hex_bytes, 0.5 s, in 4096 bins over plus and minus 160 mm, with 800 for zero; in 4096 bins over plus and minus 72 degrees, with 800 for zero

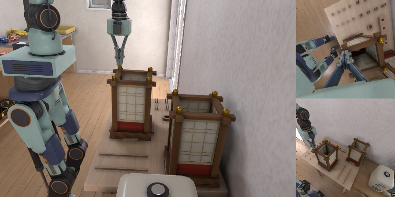R -116 289 1038, 0 100 0, 99 0 -13, 0. Base. Camera 601, 2 41 91, 100 -4 0

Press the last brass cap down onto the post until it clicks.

7F87E58DF800800800FFF800800800
